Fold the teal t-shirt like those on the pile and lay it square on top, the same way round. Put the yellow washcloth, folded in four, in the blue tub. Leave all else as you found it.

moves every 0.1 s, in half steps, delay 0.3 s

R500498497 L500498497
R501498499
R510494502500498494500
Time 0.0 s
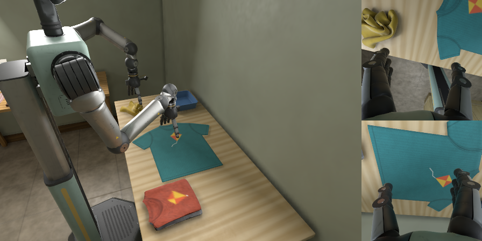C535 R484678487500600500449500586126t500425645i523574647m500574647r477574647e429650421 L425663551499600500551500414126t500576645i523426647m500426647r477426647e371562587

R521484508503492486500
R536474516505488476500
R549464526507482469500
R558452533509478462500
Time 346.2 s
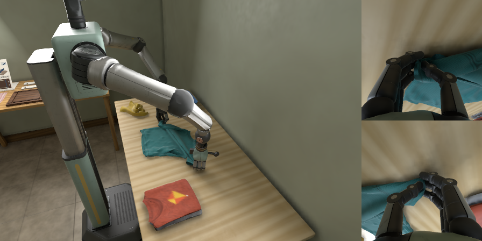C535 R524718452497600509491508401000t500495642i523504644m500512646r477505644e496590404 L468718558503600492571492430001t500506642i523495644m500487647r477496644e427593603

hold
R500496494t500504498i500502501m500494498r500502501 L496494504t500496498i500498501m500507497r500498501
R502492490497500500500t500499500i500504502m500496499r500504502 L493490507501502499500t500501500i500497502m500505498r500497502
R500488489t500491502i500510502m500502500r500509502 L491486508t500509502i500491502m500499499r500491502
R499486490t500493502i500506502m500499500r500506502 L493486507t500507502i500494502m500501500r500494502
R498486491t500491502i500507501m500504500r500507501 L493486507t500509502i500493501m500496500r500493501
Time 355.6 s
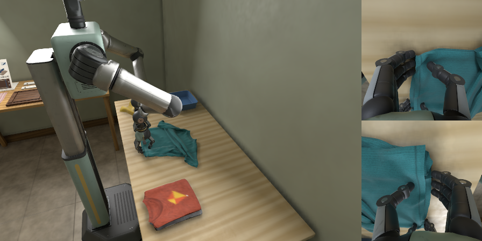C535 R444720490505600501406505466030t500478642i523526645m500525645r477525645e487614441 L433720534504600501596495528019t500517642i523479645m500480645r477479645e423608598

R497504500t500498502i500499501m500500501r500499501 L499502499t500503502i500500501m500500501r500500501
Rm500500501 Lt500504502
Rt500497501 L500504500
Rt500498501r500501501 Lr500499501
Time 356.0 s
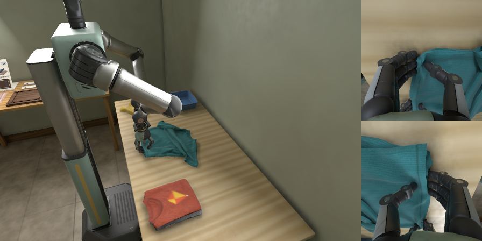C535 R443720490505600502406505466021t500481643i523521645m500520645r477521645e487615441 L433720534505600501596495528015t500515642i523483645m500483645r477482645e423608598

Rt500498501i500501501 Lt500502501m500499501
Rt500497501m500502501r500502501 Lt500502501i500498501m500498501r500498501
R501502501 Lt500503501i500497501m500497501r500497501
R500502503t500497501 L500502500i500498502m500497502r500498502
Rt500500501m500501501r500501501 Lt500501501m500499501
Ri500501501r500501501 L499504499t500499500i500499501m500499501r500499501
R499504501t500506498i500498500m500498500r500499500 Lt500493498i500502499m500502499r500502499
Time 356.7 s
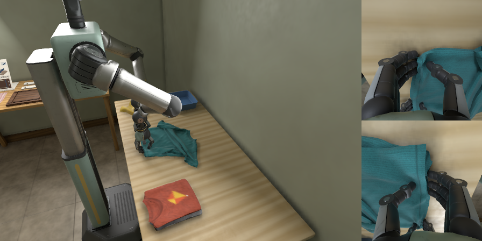C535 R444720490505600501406505466025t500478644i523521646m500521646r477521646e487615441 L433720534505600501596495528019t500519644i523482645m500483645r477482645e423608598

Rt500511496i500495499m500495499r500495499 L499504499t500488496i500504499m500505499r500504499
R499504501t500512496i500494499m500494499r500494499 Lt500488496i500505499m500505499r500505499
R499502501
R499502501t500506498i500496499m500496499r500496499 Lt500494498i500504499m500504499r500504499
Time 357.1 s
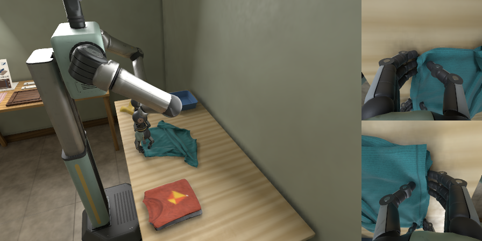C535 R443720491505600501406505466022t500480644i523521646m500520646r477521646e487615441 L433720534504600501596495528016t500517644i523483645m500483645r477483645e423608598

Rt500505499i500496500m500496500r500497500 Li500503500r500504500
R500502500r500497500 L499502499i500503500m500504500
Rt500503500i500497500m500497500r500497500 L499502499t500497499r500503500
R500504500t500503500i500497500m500497500r500497500 L500504500i500502500
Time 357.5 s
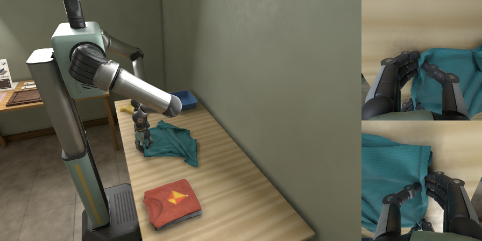C535 R443720491505600502406505466007t500490641i523515645m500515645r477515645e487615442 L433720534505600501596495528003t500508641i523488645m500487645r477488645e423609598

Lt500497500
Rt500502500 Lt500498500
Rt500499501i500500501m500499501r500500501 Lt500499500i500499500m500502500r500499500
Rt500500501m500498501 Li500500501r500500501
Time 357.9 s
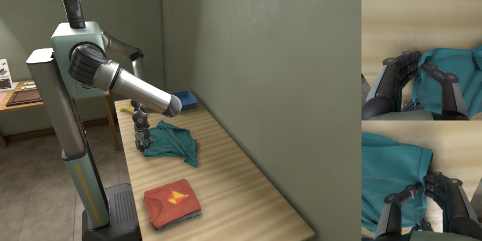C535 R443720491505600502406505466002t500492641i523512645m500512645r477512645e486615442 L433720534505600501596495528001t500508641i523490645m500488645r477490645e423608598

Rt500504499i500498500m500496500r500498500 L500502500t500495499i500502500m500504500r500502500
R500504500t500506498i500497499m500495499r500497499 Lt500495498
Ri500497499m500495499r500497499 L500504500t500494498m500505499r500503499
R499504501t500506498i500497499r500497499 Li500502499m500506499r500503499
Rm500494499
R500502503 Lt500494498
L500502500
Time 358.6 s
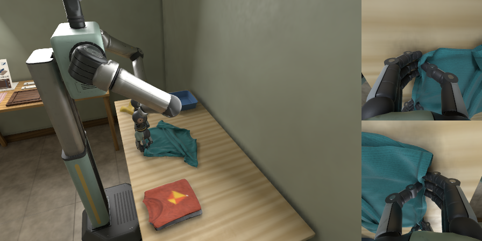C535 R443720491505600502406505466001t500493642i523508644m500512645r477508644e486615442 L433720534505600501596495528001t500507642i523492645m500488645r477492645e423608598

R499504501i500498500r500499500 Li500501500
hold
Rm500493499r500499500 Lt500494497i500502500m500507498r500502499
Rt500506498
Rr500499500
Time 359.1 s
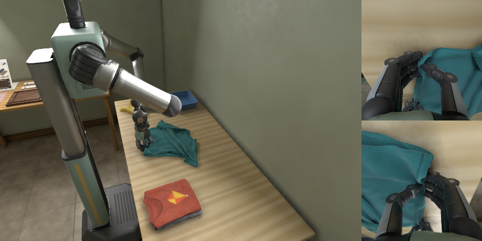C535 R443720492505600502406505466001t500493642i523506644m500512646r477507644e486615442 L433720534505600501596495528001t500506642i523494644m500488646r477493644e423608598

R500502500t500507497 L500502500r500502500
R501492501501500501500i500499500m500493498r500498500 L500492500
R503478500500500503500t500507497 L501476501500498503500
R506458500497500506500t500507497i500498500 L503458500497498506500t500493498
R508442503497500506500m500492498 L506446500497498506500m500508498
R513438505498500504500t500507497r500499500 L508442500498496504500i500501500r500501500
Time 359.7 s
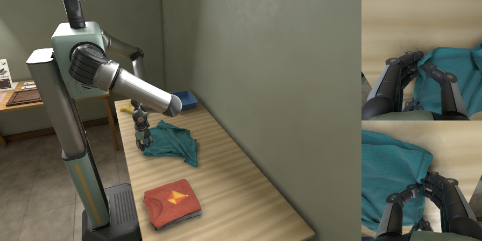C535 R444718492504600502406504466000t500494642i523506645m500512647r477506644e487614442 L433718534504600501596496528000t500506642i523495644m500488646r477494644e424607598

R515440505500500503500 L511442500500496503500t500493497m500509497r500502500
R520444504t500507497m500490497r500498500e524454505 L514444501i500502500m500510497
R523444504i500499500e528436515 L517444501501498501500
R525444504t500507497e525436512 L521444502501496501500
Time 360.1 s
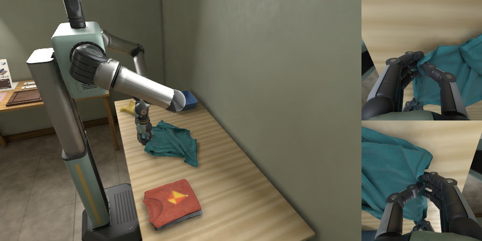C535 R446705493500600500406500466000t500495642i523505645m500512647r477505644e492607441 L435706535501600500595499531000t500505643i523495644m500487647r477495645e425601601

R527444505i500498499e522438507 L521446502500496500500t500492496r500501499
R528444504t500508496e521434505 L521446502500496500500
R527444502m500489496e518434502 L521444502e524446500
R524444502i500499500e517426503 L523444501500498500500r500501500e530434497
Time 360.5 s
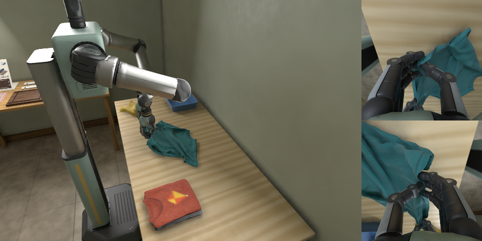C535 R452693494500600500406500466000t500495643i523504645m500512648r477504645e497594444 L440694535500600500594500533000t500505643i523496644m500487647r477496644e428594602

R524444502e513428502 L520444501m500511496e521440499
R524442502e510440493 L518444499e520436498
R521442502e508450488 L517444501i500501500e517436495
R521442502e505436493 L517444501e508446500
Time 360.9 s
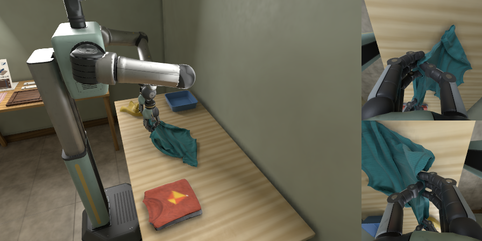C535 R458681495500600500406500466000t500495643i523503644m500512648r477503644e500578444 L445682536501600500594499534000t500505643i523497644m500487647r477497644e433582602

R521444502r500499499e503432494 L517444501e506444500
R518448502e502446490 L515448502e507438493
R515452502e501460486 L514454501e506446495
R513462499 L511464498
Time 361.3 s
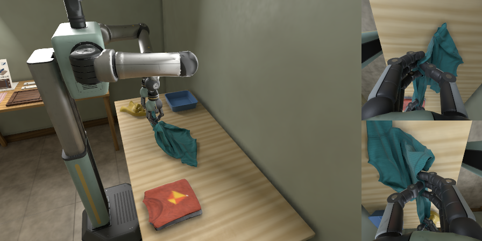C535 R463669496500600500406500466000t500495643i523503644m500512648r477503644e502565443 L449670537501600500594499534000t500505643i523497644m500487647r477497644e436568602

R507474499 L506476497
R503486500 L501486499
hold
hold
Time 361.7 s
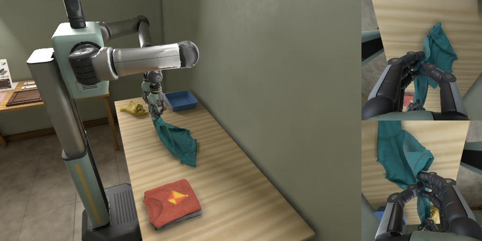C535 R466661496500600500406500466000t500495643i523503644m500512648r477503644e502558440 L451662537500600500594500534000t500505643i523497644m500487647r477497644e436560601

hold
hold
hold
R497500497
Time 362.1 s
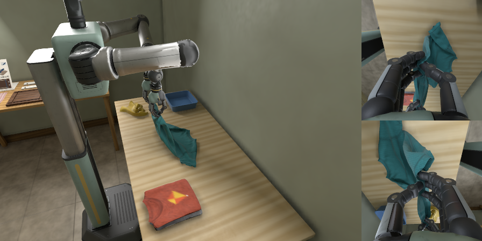C535 R467660496500600500406500466000t500495643i523503644m500512648r477503644e502558440 L452661537500600500594500534000t500505643i523497644m500487647r477497644e436560601

L497500497
hold
hold
L499498499
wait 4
R496504490500492500500 L493504487
R492508480500484500500 L488510475
R486516470500476500500 L483518464
R482522462500468500500 L478524455
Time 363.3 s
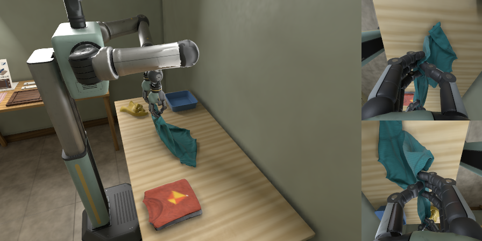C535 R466660496500600500406500465000t500495643i523503644m500512648r477503644e502558440 L452662537500600500594500534000t500505643i523497644m500487647r477497644e437560600

R477526461500464500500 L475530455
R477526464500464500500 L472530461499500501500
R473528471500466500500 L469530469
R468532475500468500500 L465534477
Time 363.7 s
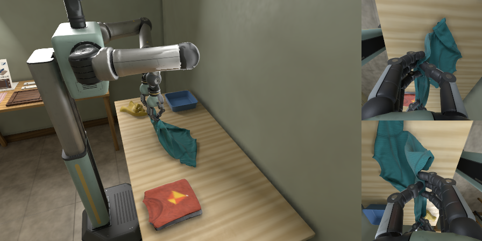C535 R464665490500600500415500447000t500495643i523503644m500512648r477503644e502561437 L448666529500600500594500534000t500505643i523497644m500487647r477497644e443566593

R464534479500472500500 L463536480
R463536480500476500500e499526514 L461536482
R460540480500476500500 L463538480
R460544480500476500500 L462540483
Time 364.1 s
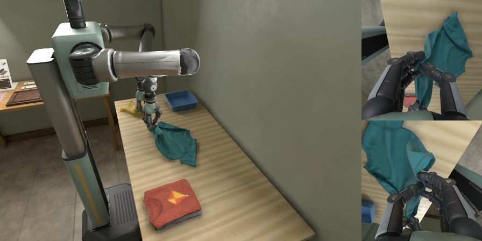C535 R458671483500600500431500428000t500495643i523503644m500512648r477503644e502567437 L441674523500600500594500534000t500505643i523497644m500487647r477497644e447573588

R460546480500476500500 L462542483
R461544482501478499500 L464542484e505536476
R461544484501482499500 L465540486e504534477
R462546486500486500500 L467540487e496540481
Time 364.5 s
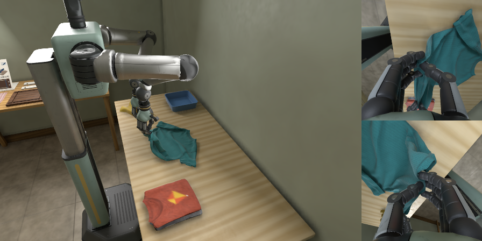C535 R450681479499600500445500416000t500495643i523503644m500512648r477502644e501575441 L434682519500600500594500534000t500505643i523497644m500487647r477497644e448583584

R462546489 L465542492e490544490
R461546493500502500500 L465542494
R461546496500508500500 L465542497500498500500
R462546500500508500500e480560502 L465542500
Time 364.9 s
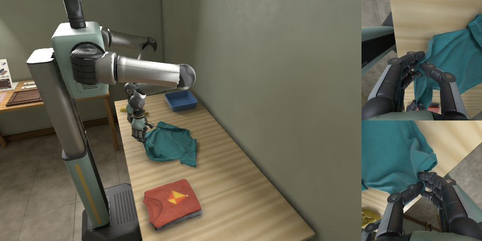C535 R442691476500600500456500410000t500495642i523503644m500512648r477502644e499586445 L426692516500600500594500534000t500505643i523497644m500487647r477497644e448591579

R462546500500510500500e475570491 L463544501e470550509
R463546501500514500500e473566495 L465544503e454558518
R465544503500522500500 L466544504e447560525
R466542504501530499500 L466542504e445552526
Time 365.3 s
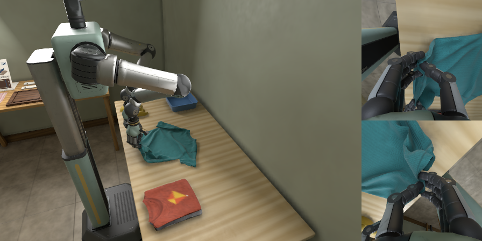C535 R434701476499600500452500412000t500495642i523503644m500512648r477502644e494600447 L419701516500600500594500535000t500505643i523497644m500487647r477497644e444601579

R469540504501532499500 L467540506e453542519
R473536506500528500500e474548486 L473534506e455532517
R480528505500522500500e475544476 L477526505e460526518
R486518502500516500500e482532478 L484518504e467520514
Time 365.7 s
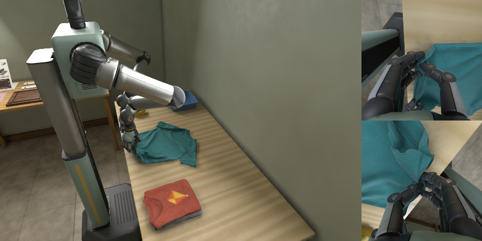C535 R426711477500600500437500422000t500495642i523503644m500512648r477502644e488611447 L412711517499600500594501535000t500505643i523497644m500487647r477497644e433613584

R493508501e491516487 L491508502e481510509
R497502500e497504494 Le494502503
Re500498497 L499498499
hold
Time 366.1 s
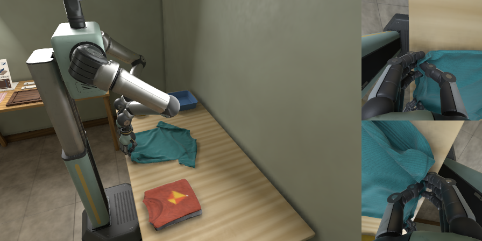C535 R422717478500600500426500432000t500495642i523503644m500512648r477502644e484618443 L408717518499600500594501535000t500505643i523497644m500487647r477497644e427617587

hold
R492498494500502500500t500507497 L492498497501500499500
R488494490t500504498i500502500m500491497r500502501 L486498494t500496498i500498500m500509497r500499500
R489492491t500495501i500507502m500497498r500508502 L488496492t500504501i500493502m500503499r500493502
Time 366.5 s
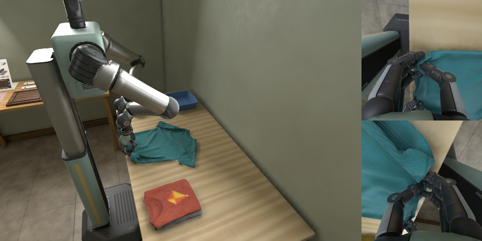C535 R423717478500600500426500432000t500495642i523503644m500512648r477502644e484618443 L408717518500600499594501535000t500505643i523497644m500487647r477497644e427617587

R492492494501500499500t500493502m500497499r500507503 L492494497t500506502
R493490495t500489502i500509502m500501499r500509502 L493492498t500510502i500491502m500499499r500491502
R493488495t500492502i500504501m500500499r500504501 L494492500t500508502i500496501m500501499r500496501
R496484496t500493502i500506501m500504500r500505501 L496490498t500508501i500495500m500497499r500495500
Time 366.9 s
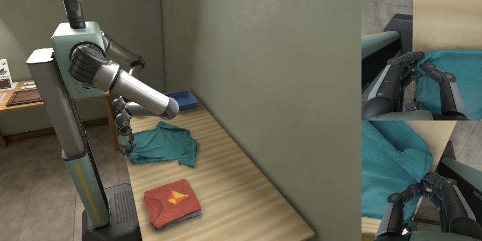C535 R421716476500600500426500433001t500493643i523506645m500512647r477506645e483619443 L406716517500600500594500535001t500506643i523494645m500488647r477494645e426618586

R496482496t500498500i500502500m500502500r500502500 L496488498t500503500i500498500m500499500r500498500
R496482496t500496500i500505500m500505500r500505500 L494484497t500504500i500495500m500495500r500495500
R494482497t500499500i500501500m500501500r500502500 L496482498t500501500i500498500m500498500r500498500
R496478498t500496500i500504500m500504500r500504500 L496482498t500504500i500495500m500495500r500495500
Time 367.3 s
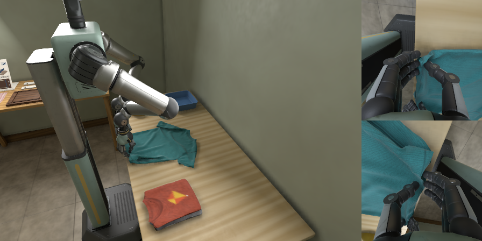C535 R420713476500600500426500433011t500484645i523513647m500513647r477513647e484618444 L405714518500600500594500535010t500515645i523487646m500487646r477487646e427618586

R496476498t500498500i500502500m500502500r500502500 L496480498t500502500i500498500m500498500r500498500
R499474499t500495500i500505500m500505500r500505500e508482520 L499478499t500505500i500495500m500495500r500495500
R499474499t500493500i500507500m500507500r500507500e510478526 L499478499t500507500i500493500m500493500r500493500
R499484499t500490500i500510500m500510500r500510500e506484516 L499486499t500510500i500490500m500490500r500490500
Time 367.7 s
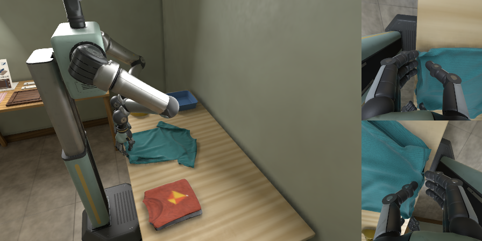C535 R419709475500600500426500433016t500482645i523516646m500516647r477516646e484617445 L404711517500600500594500535017t500518645i523483646m500484646r477483646e428618585

hold
hold
hold
R504490496500496500500i500501500e510486505 L501488510500506500500
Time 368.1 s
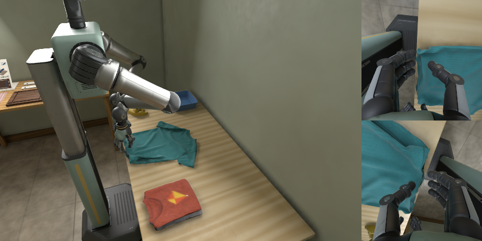C535 R419704475500600500426500433032t500474645i523524647m500524647r477524647e485614449 L404707518500600500594500535032t500525645i523475647m500476646r477475646e429617585

R513480491500492500500t500499500i500501500m500501500r500501500e518470505 L506474524500510500500t500501500i500499500m500499500r500499500
R522468485500488500500t500499500e526460495 L514462542500516500500t500501500
R528462480500486500500t500499500i500501500m500501500r500501500 L519454550501520501500t500501500i500499500m500499500
R531462477500482500500 L523452555501520501500t500501500
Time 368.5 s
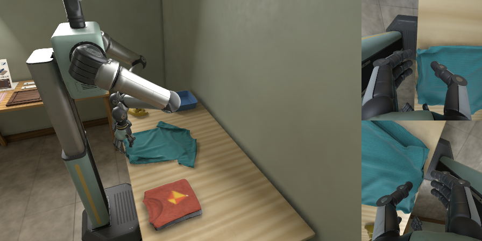C535 R420703474500600500427500432039t500471645i523527647m500527647r477528647e487611450 L405705519500600500595500532039t500529645i523472647m500473646r477472646e429614587

R532466476500482500500t500499500i500501500m500501500r500501500 L528456553500520500500t500501500i500499500m500499500r500499500
R532472476500482500500 L531466551500522500500t500501500
R532478473500484500500 L534476548501522499500
R534482472499482499500 L538482550501524499500
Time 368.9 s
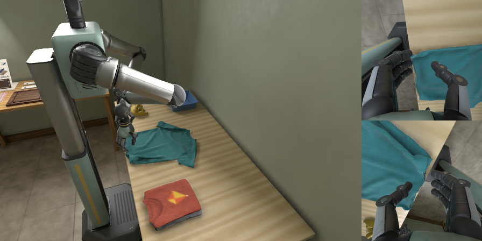C535 R427696470500600500436500424040t500470645i523528647m500528647r477528647e493603444 L410696530500600500598500519040t500530645i523472647m500472646r477472646e426601600

R535484470499482499500t500499500i500501500m500501500 L541484547500524500500t500501500m500499500
R535486470500482500500 L542488548500524500500
R537488469500482500500 L545488548500526500500
R537490469500482500500 L548488549501526499500
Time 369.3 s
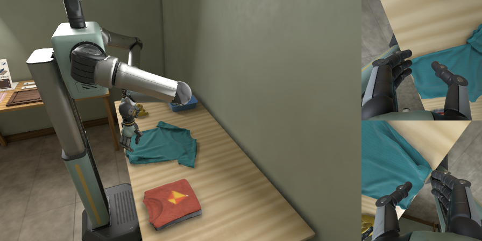C535 R434691465500600500446500416041t500470645i523529647m500529647r477529647e498595434 L417691541500600500600500501041t500530645i523471647m500471646r477471646e418591610

R538490468500480500500t500499500r500501500 L550490549501526499500i500499500r500499500e480466516
R538492468500480500500e495476409 L552492547500526500500e487466515
R538492465500482500500e485486402 L553492549500526500500
R538494462500482500500e480484404 L557494550501524499500
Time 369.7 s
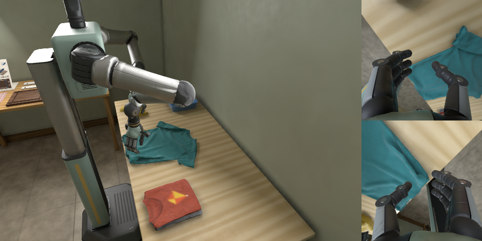C535 R442689458500600500458500409043t500469645i523529647m500530647r477529647e499589418 L428689552500600500598500482043t500531645i523471647m500470646r477471646e412583616

R540494463500482500500i500501500m500501500r500501500e475482408 L559494549501524499500t500501500m500499500
R538496468501484499500 L558496542500524500500
R532498467500484500500 L552496536500520500500
R527498473500488500500 L543498529500516500500
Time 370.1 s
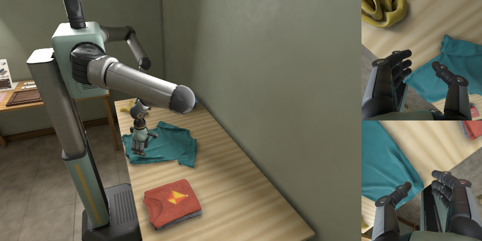C535 R451687451500600500472500404043t500469645i523529647m500530647r477530647e495585397 L440688563500600500593500464043t500531645i523470647m500470646r477470646e409577618

R519498482500492500500 L530498521501512499500
R507498490 L515498510
hold
L497498500500500500500
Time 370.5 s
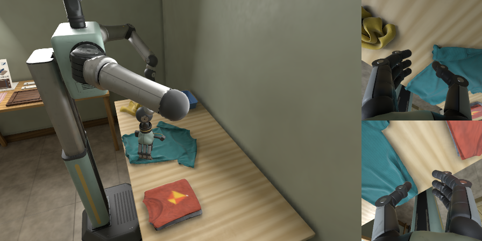C535 R458687445499600500481500402044t500468645i523530647m500530647r477530647e491582386 L451687570500600500587500451044t500532645i523470647m500470646r477470646e411575618

hold
R500500500 L499500499
R514500503 L502504493
R529500508501502499500 L506508486500498500500t500499500
R545502513501504499500r500499500 L511514479499496499500m500501500
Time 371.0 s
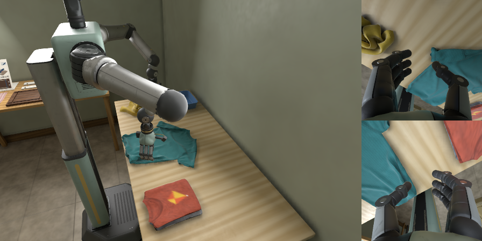C535 R459687444499600500482500402044t500468645i523530647m500530647r477530647e490581386 L452687571500600500586500450044t500532645i523470647m500470646r477470646e411575617

R556504516501504499500i500499500m500499500 L514518474500496497500i500501500r500501500
R560508518501506499500 L512520472500496497500
R559510516501506499500t500501500i500499500 L512520475497496497500t500499500m500501500
R556512516501506499500 L512522478497494497500t500497500i500501500
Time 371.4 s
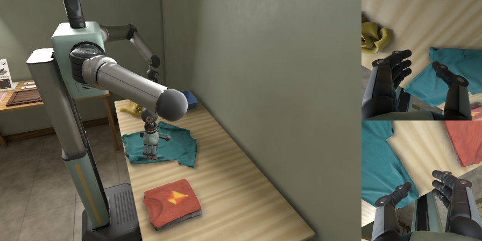C535 R466688446500600500481500402044t500468645i523530647m500530647r477530647e491580385 L454690568501600500587499451043t500531645i523470647m500470646r477470646e415578615

R553514516501504499500e508498512 L509522478t500494499i500503500m500503500r500502500
R550518516503504500500i500499500m500499500r500499500e509496513 L508522479500496497500t500499500i500501500m500500501r500500501
R549518515504506499500t500501500 L508524482499494496500i500501500m500501500r500501500
R545520513501506499500 L508524485m500501500r500501500
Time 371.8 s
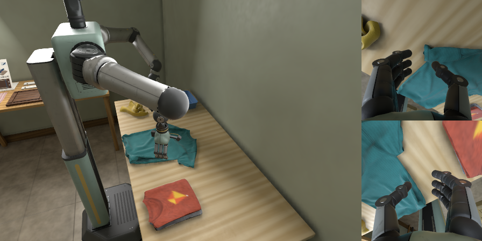C535 R479690450500600501476501403043t500469645i523529647m500530647r477530647e492579387 L457695562502600499589498455041t500530645i523471647m500471646r477471646e419582612

R542522513501506499500i500499500m500499500r500499500 L506524486499496499500t500501500i500501500r500502500
R540524514 L505526487497496497500
R539526513501504499500t500501500i500499500m500499500r500499500 L503526492499494496500t500499500m500502500
R535526511501506499500 L500526494t500497500i500501500r500501500
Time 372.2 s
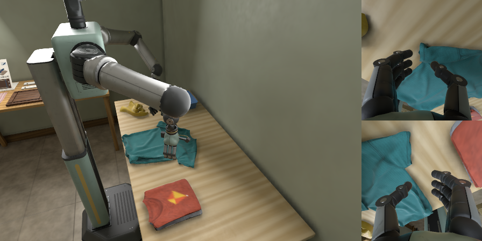C535 R490695453501600503473503404041t500470645i523529647m500529647r477529647e493581390 L460700559504600499590496457039t500529645i523473647m500472647r477472647e422586609

R532526511503506497500 L499526496499496499500t500499500m500501500
R531528510501504499500 L497528497e506512492
R528532510 L497528500
R525538509501502499500 L500528500
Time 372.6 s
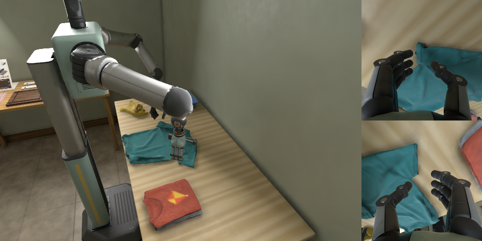C535 R499701456501600504469504405040t500470645i523528647m500528647r477528647e494584394 L461706557506600498592494460036t500528645i523474647m500474647r477473647e422590608

R522544509 L497530500
R520546506 L497528500
R514542506 L497524500
R511534503 L497520500
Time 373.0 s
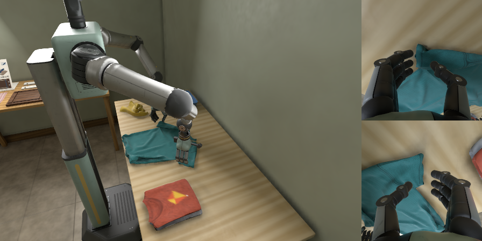C535 R505709458502600505467505406040t500470645i523528647m500528647r477528647e495588399 L461713557506600497592494461036t500528645i523474647m500474647r477473647e423593606

R506524503 L500514500
R501510501 L499506499
hold
R499498499
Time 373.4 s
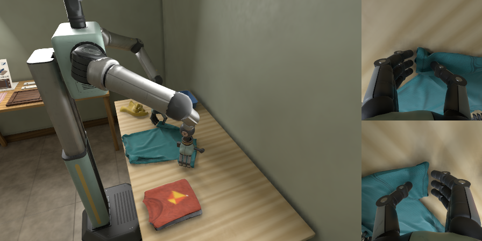C535 R509718459502600505467505406040t500470645i523528647m500528647r477528647e495593403 L461718557506600497592494461036t500528645i523474647m500474647r477473647e423596605

hold
hold
hold
hold
R499498501 L499498501
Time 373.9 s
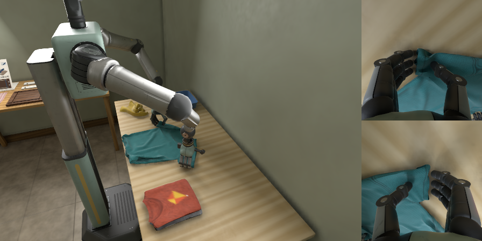C535 R509718460502600505467506406040t500470645i523528647m500528647r477528647e495593404 L461718557506600497592493461036t500528645i523474647m500474647r477473647e423596605

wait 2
R497498500
hold
R497500500 L499502499
R499504499 L499506499
R499508499 L497508500
R497508500 L499506501
R499506501
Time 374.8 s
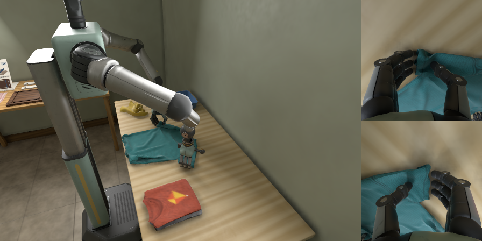C535 R509719460502600505467506406040t500470645i523528647m500528647r477528647e495594404 L461719557506600497592493461036t500528645i523474647m500474647r477474647e424597604

hold
Li500499500
hold
hold
